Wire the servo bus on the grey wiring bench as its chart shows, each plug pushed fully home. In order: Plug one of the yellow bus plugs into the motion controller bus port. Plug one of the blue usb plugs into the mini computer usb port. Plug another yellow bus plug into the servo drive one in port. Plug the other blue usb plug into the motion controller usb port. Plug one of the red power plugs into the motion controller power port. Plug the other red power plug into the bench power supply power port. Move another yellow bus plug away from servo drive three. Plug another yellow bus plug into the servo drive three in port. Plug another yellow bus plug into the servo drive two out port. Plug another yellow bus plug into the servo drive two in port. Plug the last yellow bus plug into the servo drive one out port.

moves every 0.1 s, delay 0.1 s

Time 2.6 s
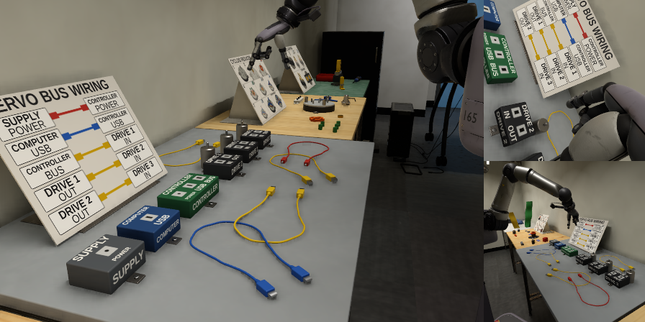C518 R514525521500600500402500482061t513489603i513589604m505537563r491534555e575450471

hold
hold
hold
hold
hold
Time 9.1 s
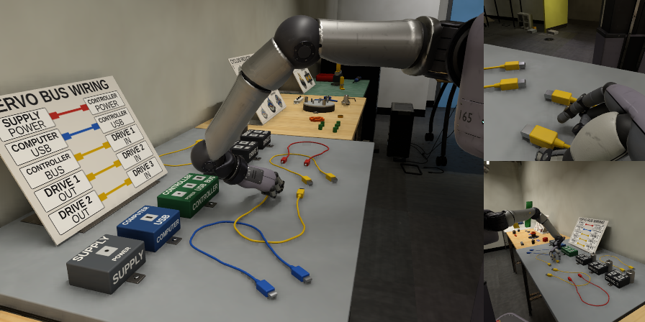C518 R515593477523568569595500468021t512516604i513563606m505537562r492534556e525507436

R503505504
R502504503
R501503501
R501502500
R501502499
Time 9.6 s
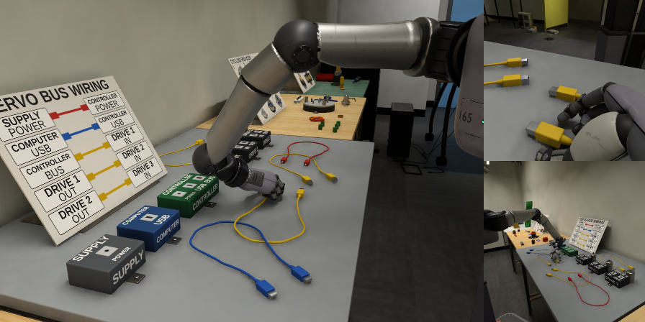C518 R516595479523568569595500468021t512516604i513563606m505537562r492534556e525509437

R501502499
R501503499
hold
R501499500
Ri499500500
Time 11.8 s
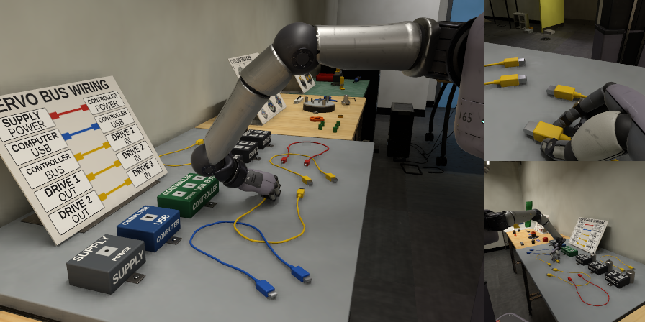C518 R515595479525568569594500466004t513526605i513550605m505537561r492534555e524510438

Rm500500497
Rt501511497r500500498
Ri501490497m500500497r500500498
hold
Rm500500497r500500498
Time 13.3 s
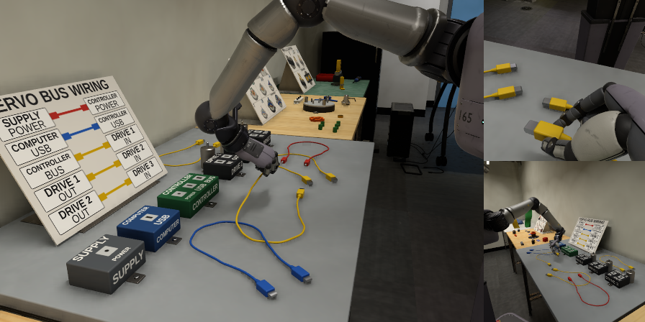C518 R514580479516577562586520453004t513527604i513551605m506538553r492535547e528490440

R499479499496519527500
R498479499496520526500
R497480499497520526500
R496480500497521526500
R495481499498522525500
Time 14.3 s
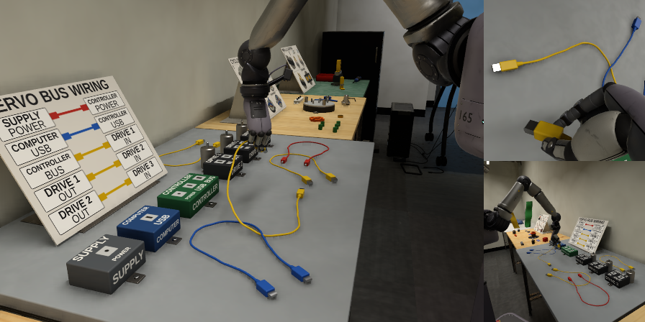C518 R508564478489583555507556417004t513527604i513551605m506538553r492536547e550458453

R485490497499525521500
R484492497500526520500
R483494497500526520500
R482496497500527519500
R482497496500527519500
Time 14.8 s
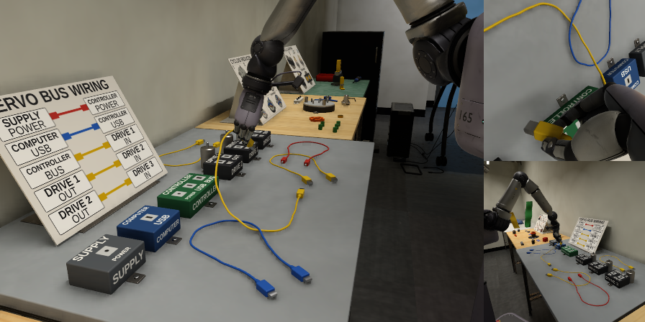C518 R501561478486580559464551422004t513527604i513551605m506538553r492536547e555455455

R482498497501527518500
R482499497501528518500
R481500497501528517500e492506502
R481501497501529517500e489508501
R481502499501529516500
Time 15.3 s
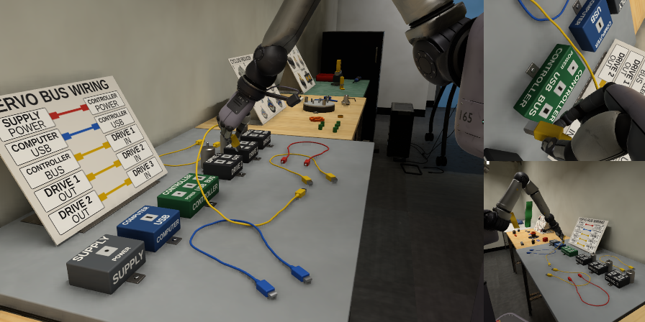C518 R493561477491576564425537446004t513527604i513551605m506538553r492536547e554456456

R482503500502529515500
R481504500502529515500
R482505500502529514500
R481506501502530514500
R482507502503530513500e477522478
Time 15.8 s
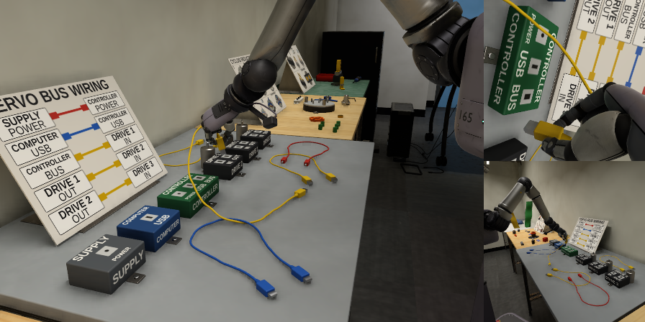C518 R486563477504574567403518485004t513527604i513551605m506538553r492536547e547461450

R484509502503529512500
R486509502503527510500
R487509502502523509500
R488509503502519507500
R485512504502513505500
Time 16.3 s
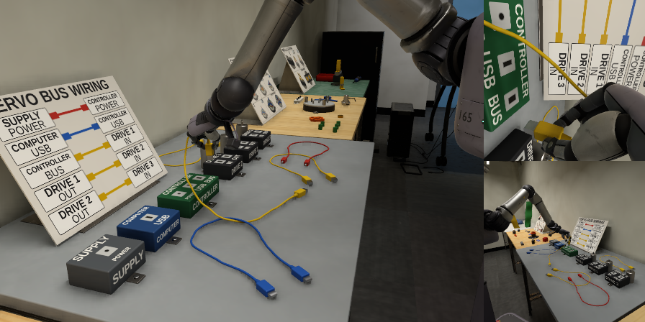C518 R479567479519574565403503525004t513527604i513551605m506538553r492536547e538470443

R480517506
R483515505
R490509503
R497502501
hold
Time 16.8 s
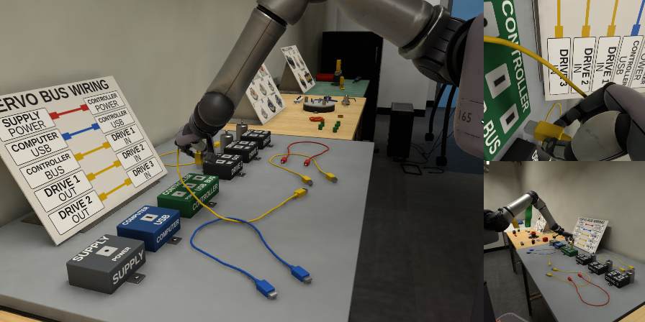C518 R473573481522573564406500533004t513527604i513551605m506538553r492536547e532480443

hold
hold
hold
hold
hold
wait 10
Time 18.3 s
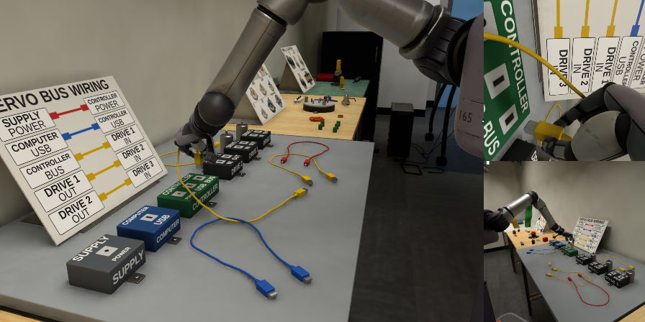C518 R473573481522573564406499533004t513527604i513551605m506538553r492536547e532480443

hold
R501501499
R501503498500501501500
R501505497
R501506497501501502500
R502506497501501502500
R502506498501502502500
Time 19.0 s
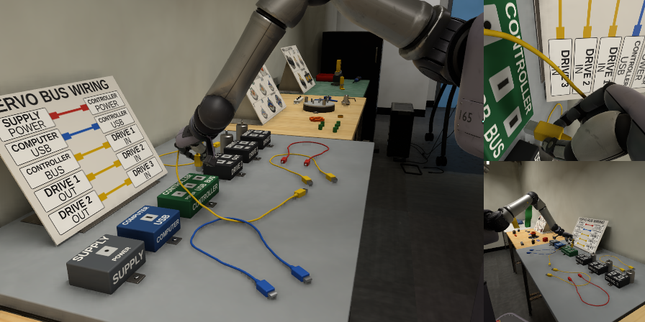C518 R473575480522573564406498534004t513527604i513551605m506538553r492536547e531482442

R501506498
R501507499
R501506499
R501505499
R501505499500501501500
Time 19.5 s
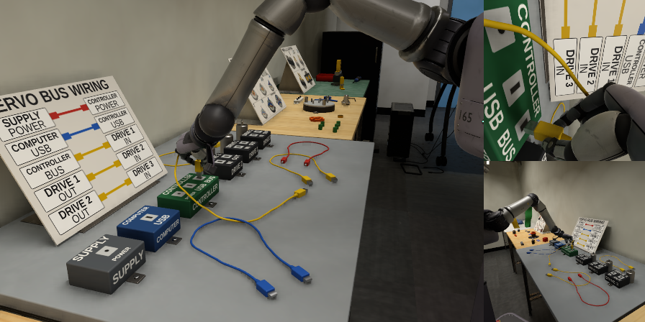C518 R473577480522573564407497535004t513527604i513551605m506538553r492536547e530484442

R502506499500502501500
R502505499500503500500
hold
Rt501512496i502486495
Rt502514495i503484494
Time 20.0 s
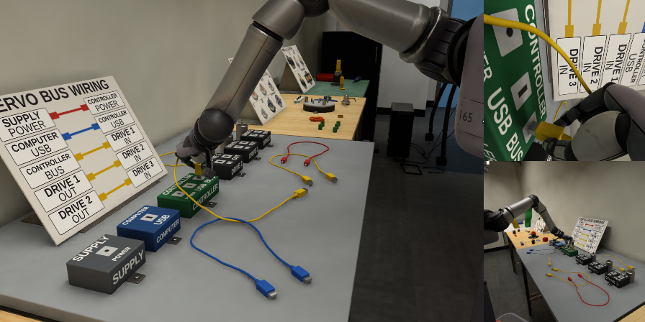C518 R473579480523573564407496538004t512527604i513551605m506538553r492536547e529486442

Rt502517494i503482493
Rt503518493i504480492
Rt503525489i505474487
R503504500500502501500t505532483i507468481
R503506500501503502500t505532483i507467480
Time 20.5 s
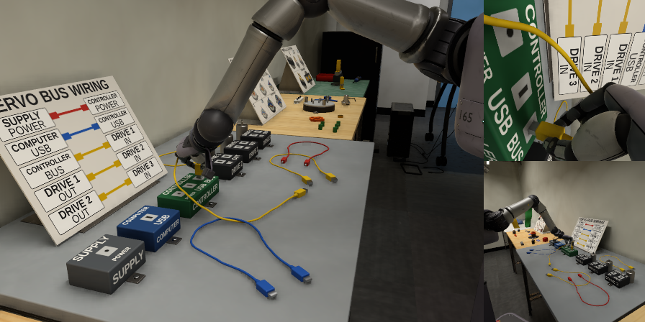C518 R473579480523573564408496538003t512529604i513551605m506538553r492536547e529486442

R504508500501504502500t505532483
R504509499501504502500t506532483
R505509499501504502500i507466480
R505511499501503502500
R505513500500502501500
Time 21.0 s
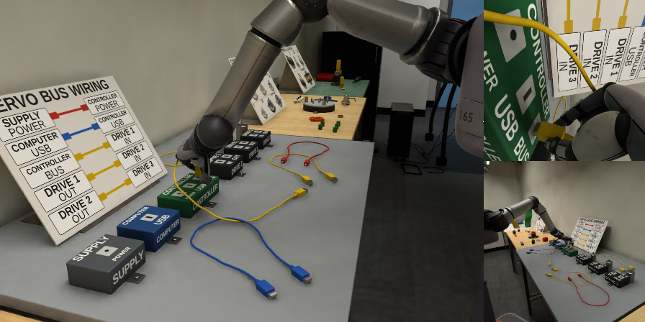C518 R473581480523573564410491543002t510529603i513551605m506538553r492536547e528489440

R505513500
R506512500
R506509500
R505507500498499497500
R503506501498498496500
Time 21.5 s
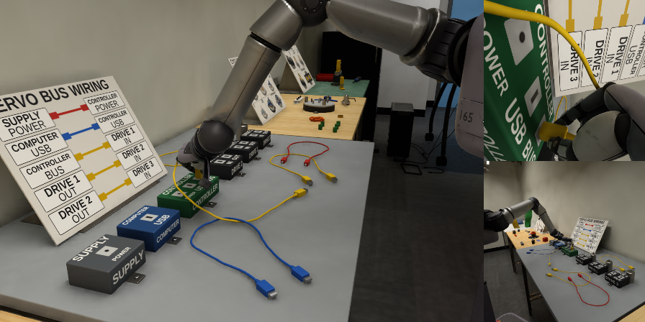C518 R473583480522573565410489543001t509531603i513553606m506538553r492536547e528490440

R502503501498497496500
R502501501498497496500
R501499501498497496500
R501498501498497497500
R501498500
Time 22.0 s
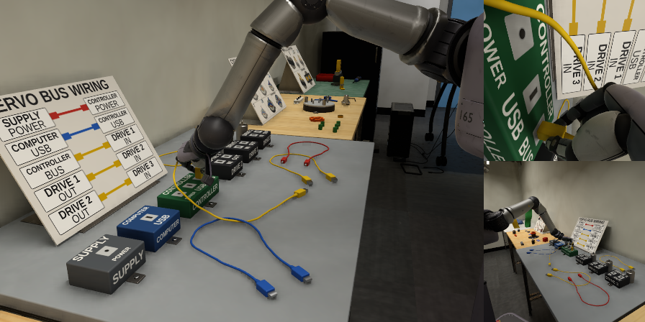C518 R473582480523573564408494540002t511530603i513552606m506538553r492536547e528489441

hold
R501499500500500499500t506532482i507464479
Rt504526488i505471485
Rt503518493i503478491m500500499r499501499
Rt503517494i503479492
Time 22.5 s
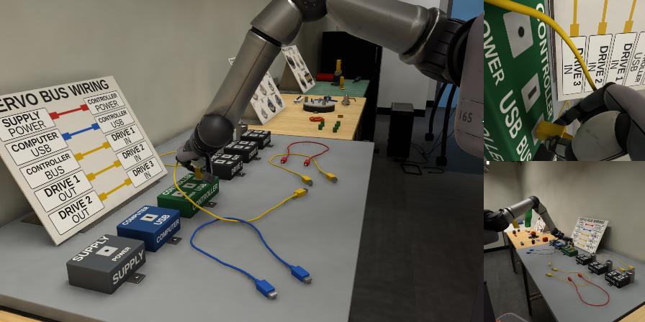C518 R473582480523573564408496538002t511530604i514552606m506538553r492536546e528488442

Rt502515495i501481493m500500501r500500501
Rt501505498i498490496m500499505r500499504
Rt500496500i498502499m500499506r501498508
R502500499t501493500i499506499m500499508r500499506
Rt501493501i499506500r500499506
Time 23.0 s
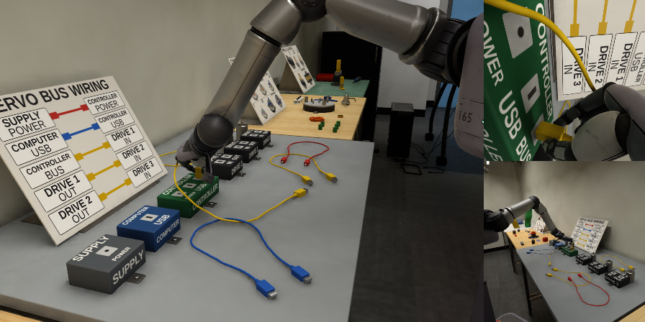C518 R473582480523573564408496538007t512525604i513554605m506536559r492535552e528488442

Rt501496500i499505500r500499505
Rt500499500i499501500r500499505
hold
R499492494t500499500i500499500
R496481486i501501500r500501500
R493469478498499501500t500498500
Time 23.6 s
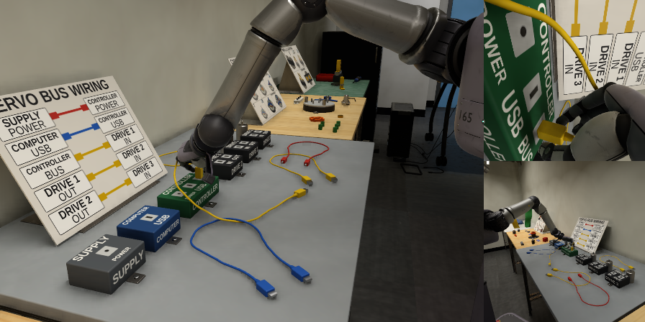C518 R473582480524573564408496539013t513521604i512558605m506536562r492533558e529488442

R493461473495497502500t500499500i500501500r500501499
R497457473490493503500t500498500i500502500e520461502
R503456474485489505500r500500498
R510459470479486506500t500498500i500503500
R518467460474483506500
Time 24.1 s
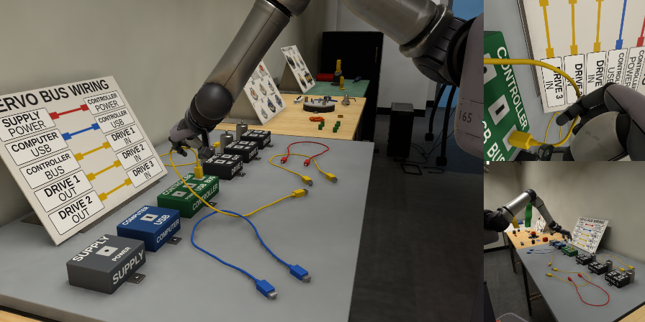C518 R471565469515582556405496531016t513519604i513560605m506536562r492534556e538470443

R523480450470481505500t500498500i500502500
R526494443469480504500
R527506440468480502500t500497500i500502500
R527513440467480500500t500498500
R525517440467480498500
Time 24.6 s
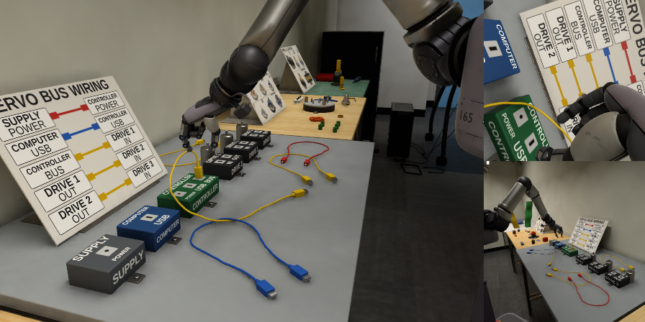C518 R479560449499597523400497507020t513517604i513563605m506536562r492534556e548460453

R524520441467480497500
R523522441467480495500
R523523442467480494500
R522525443468480492500
R521526445469481490500
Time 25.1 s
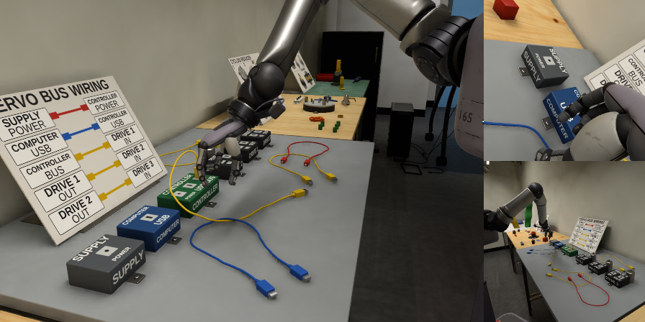C518 R491569419507596471403499475022t512516604i513564605m506536562r492534556e545480481

R519527449472482489500
R517527455474484489500
R515527463478487490500
R513526471482489490500
R511527477487492492500
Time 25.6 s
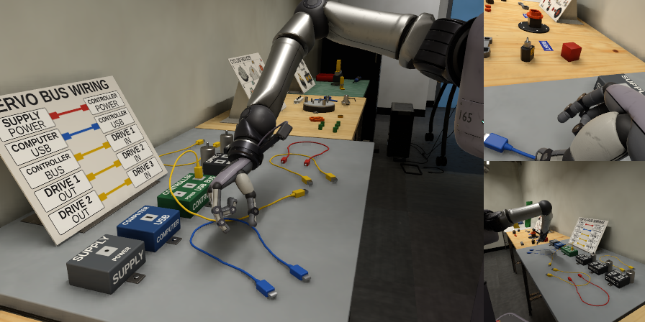C518 R499579399531576443412500452022t512516604i513564605m506536562r492534556e537502483

R510528481492495495500e489533488
R508523486e494527494
R505514492e497516497
R503506497499500500500e499507500
Re500502500
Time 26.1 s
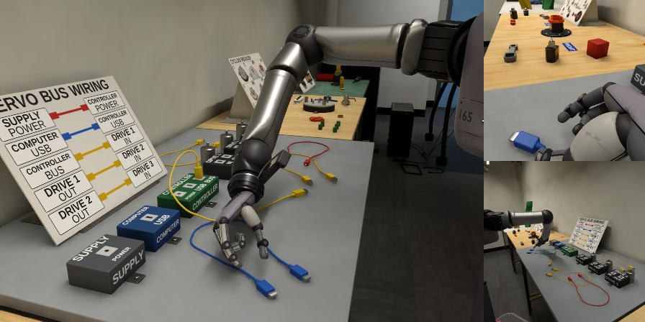C518 R502588392539568438415500447022t512516604i513564605m506536562r492534556e534512480

hold
hold
R506503491504501502500
R511507484506501503500
R513510481507501504500
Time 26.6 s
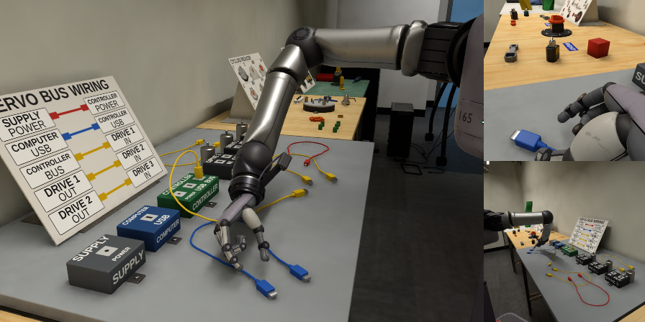C518 R503589391538569439415500447022t512516604i513564605m506536562r492534556e534513480

R510511485506501503500
R507512490
R504511494502501501500
R503509497t500507499i500494499r500500499
R501505498t500502500i500498500r500499500
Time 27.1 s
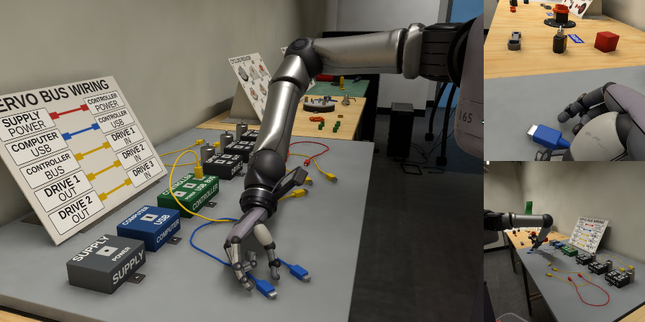C518 R506594386535574443415501448022t512516604i513564605m506536562r492534556e534518479

R501502499t501508499i501492499r500500499
Rt500498501i500501501r500500501
hold
Rt499502501i499497501
Rt499504500
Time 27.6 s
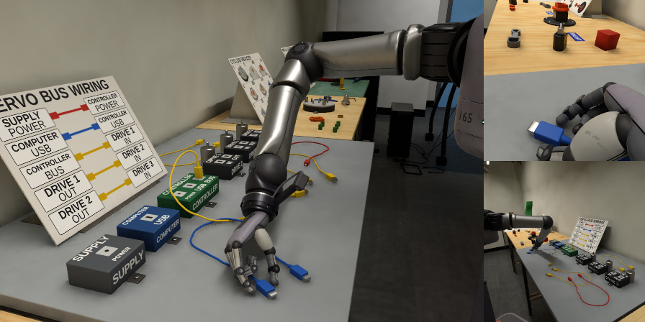C518 R507595386535575443414500448016t513519605i513560606m506536562r492534556e534520479

Rt500506500i500493500
Rt500506499i501492499
Rt500505500i501492500
Rt499504500i500493500
Rt500508498i501491497r500500499
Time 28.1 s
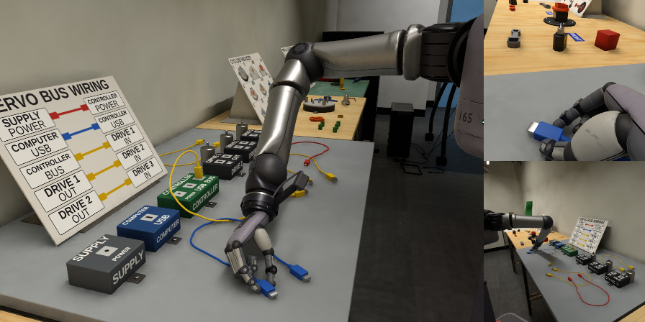C518 R507595386535575443414500448006t513525605i513552606m506536562r492534556e534520479

Rt501517494i503483492m500500498r500500497
Rt502524490i504477488m500500497
Ri504478489r500500497
Rt501522492i502480492m500500497
Rt500514495i501487495r500500498
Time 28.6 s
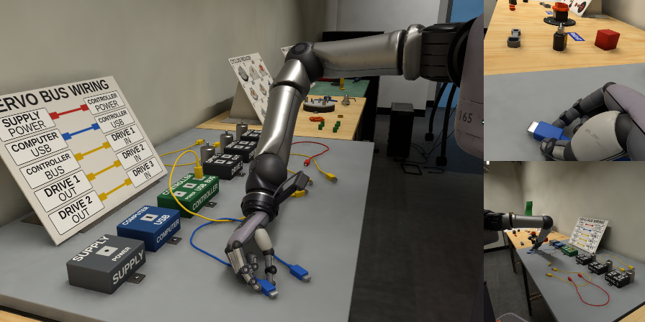C518 R507595386535575443414501448004t514526604i513550605m506536559r492534552e534520479

Rt500512496i501489496m500500497r500500498
Rr500500498
Rt501513496i502487496m500500497r500500498
Rt501512496i502489496r500501498
R500499500m500500498r500501498
R498490501t501514496i502486495m500501498
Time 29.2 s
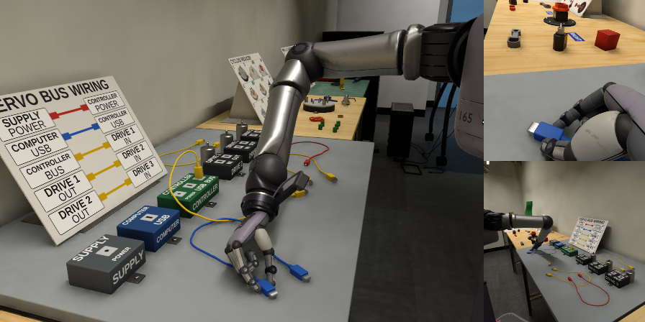C518 R507595386535575443414500448005t513526604i513550606m506537554r492534549e534520479

R497479502t501512497i502489497r500501499
R495470503504503503500r500501499
R495466504510506505500
R493463506516510508500i501488496r500501499
R490461509520513510500t501513496i502486495
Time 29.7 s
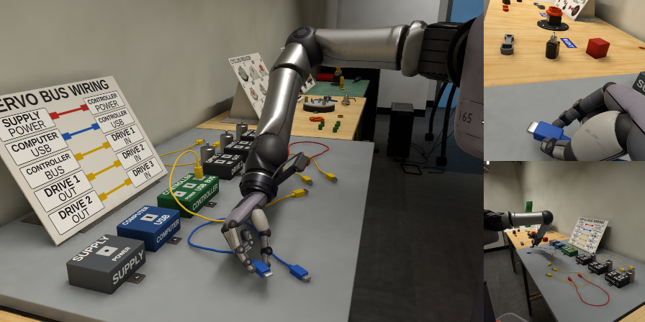C518 R504586388530579447412500452005t513526604i514551606m506538553r492536547e534512480

R485463514523515510500t501515495i502483494e503456494
R480466519525516510500t501518494i503481493e502455487
R475471523526516508500t502520493i504480491e501457481
R472476525527515507500t502522492i504478490
R470480526528516506500t502523491i504477490
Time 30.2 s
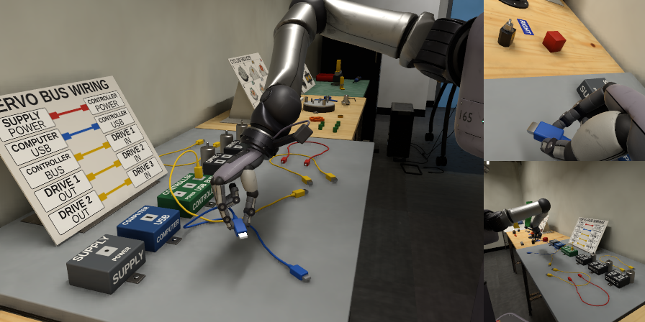C518 R496572396508596472404500473005t513526605i513550606m506538552r492537547e535494477

R469484527528516505500
R468486528528516504500t503523491
R467488528528516503500
R466490528528516501500
R465492527528516500500e490500461
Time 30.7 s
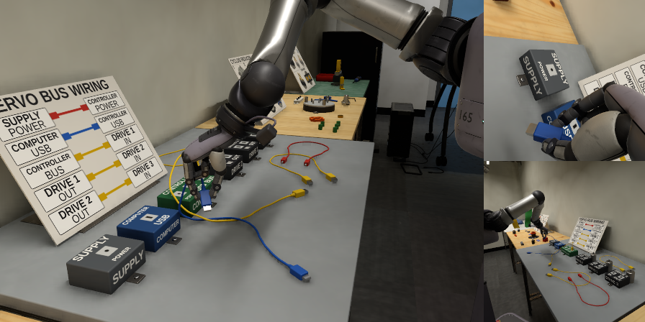C518 R482566409500599511400501496004t512527604i515550606m506538552r492537547e534481464

R464496526528515499500
R463500525527515498500
R463506522526515497500
R464511519525515496500
R468516514523513495500t505523491i502477489
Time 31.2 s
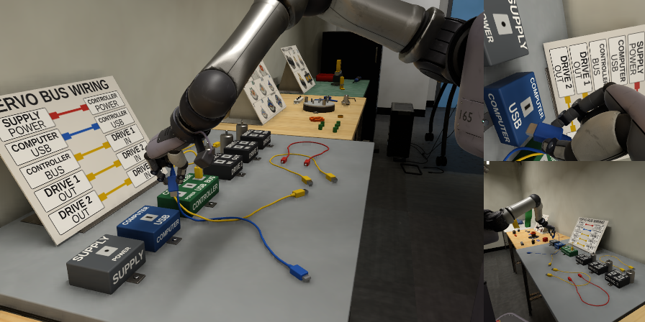C518 R466565422510587548402501519004t512527604i515550606m506538552r492537547e529485447

R472519510519511495500
R476520507514508497500
R480518506509505498500
R487512505
R494506502
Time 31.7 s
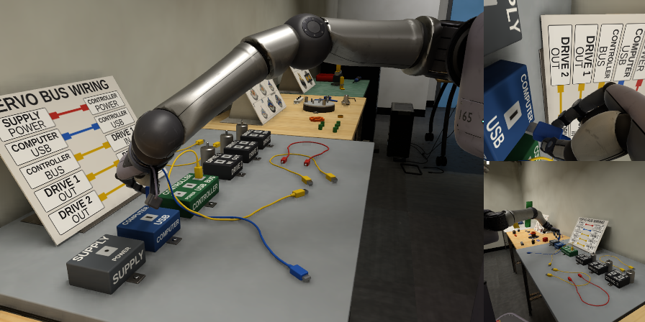C518 R455573426524573564406501533005t513526604i515550606m506538552r492537547e526510427

Rt504520492i502481491
Rt504513496i501487495
Rt503511496i501490496
hold
Rt499511497
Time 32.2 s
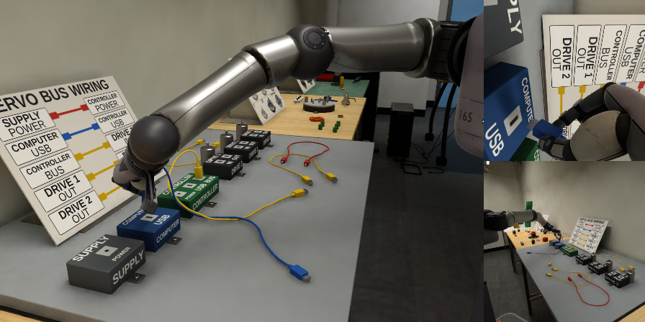C518 R454574427523573565406500533005t517526604i514551606m506538552r492537547e526511427

R501500499502498499500
R501503498506494497500
R502505497510490494500
R502506497511488493500
R502505498510489494500
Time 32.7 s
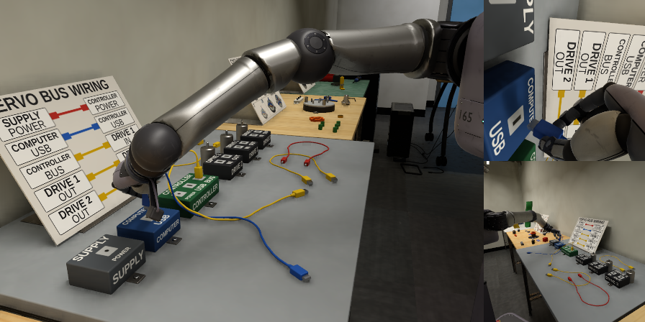C518 R454575426521567571404502526005t516526605i514551606m506538552r492537547e527513426

hold
hold
hold
Rt498511497
R501501499499500499500
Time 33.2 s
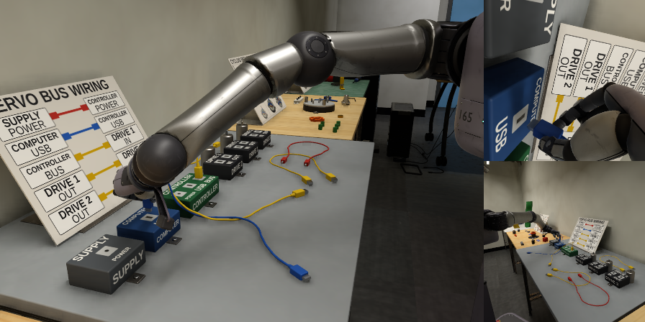C518 R454576426518561577402505519005t515526605i514551606m506538552r492537547e527514425

R501503500498501499500
R501505500498501499500
R501506500
R501506500499500500500
R501506499
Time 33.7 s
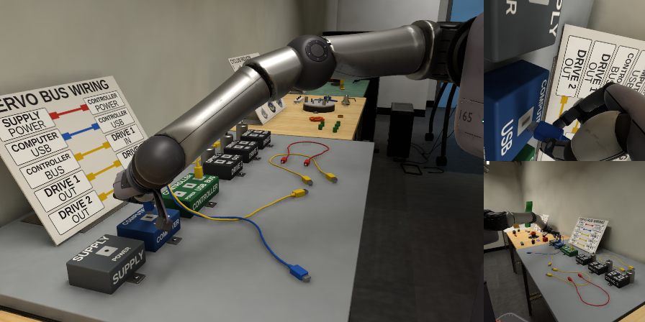C518 R454578426519562576402507519005t513526605i514551606m506538552r492537547e527515424

R501506500500501500500
R502506499500503500500
hold
R503503499t503513496i502487496
Rt504514495i503484494
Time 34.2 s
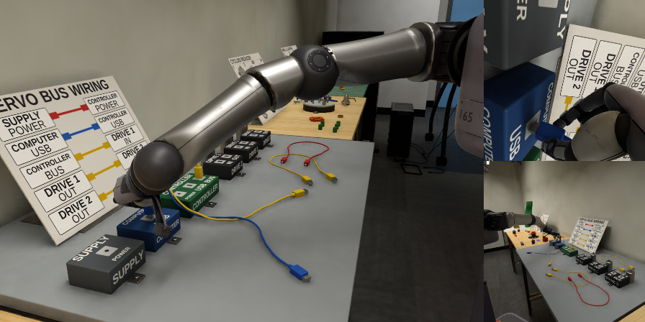C518 R454580426521562575403506522005t512527604i513551606m506538552r492537547e528519423

R502503500t504516494i503481493
Rt504517493i503479491
Rt504519493i503476490
Rt504521492i504475489
Rt505521492i505476489
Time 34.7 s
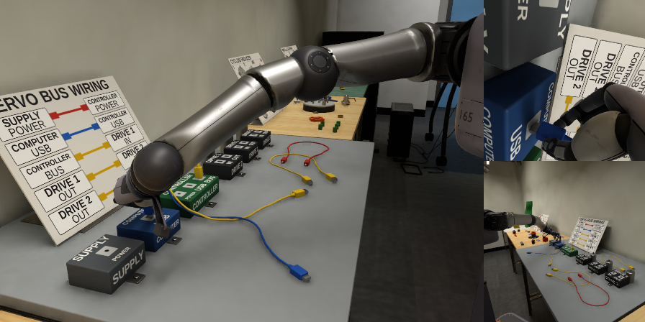C518 R454580426521562575403506522004t512527604i513551606m506538552r492537547e528520423

hold
hold
R502498499
R502493500
R501489500
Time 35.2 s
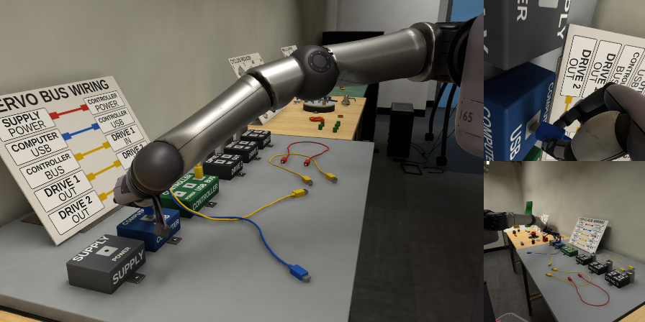C518 R454580426521562575403507522004t513527604i513551605m506538552r492537547e528519423

R500486500t503519493i504480492
Rt500512496i502487495
R501493500t499510497i502489497
hold
hold
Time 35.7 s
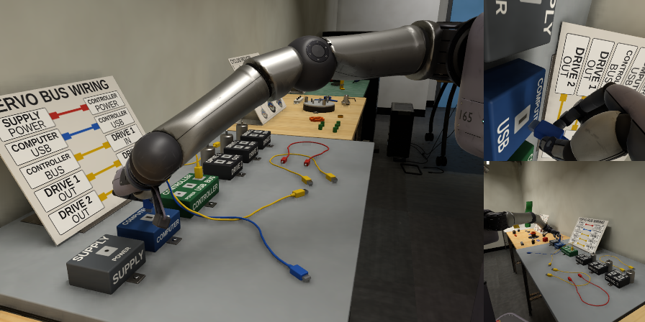C518 R454576426521563575403507522005t515526604i513551606m506538552r492537547e527516424

Ri502488496
hold
R503499499 B501500500
R505499500 B504500500
R509499500 B507499500
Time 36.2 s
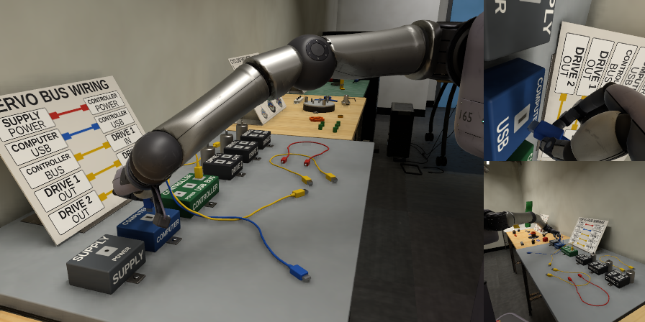C518 R454576426521563575403507522005t515526604i513551606m506538552r492537547e527515424

R511499500 B510499500
R514500501 B512498500
R515499501 B513499500
R514499501 B511499500
R512499500 B508499500
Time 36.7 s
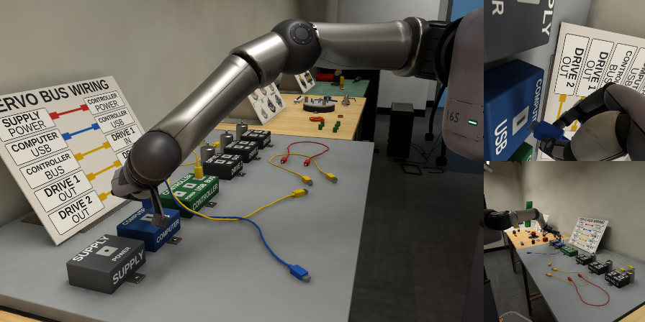C518 R453576426521563575403507522005t515526604i513551606m506538552r492537547e521509427

hold
hold
Rt499511497
hold
hold
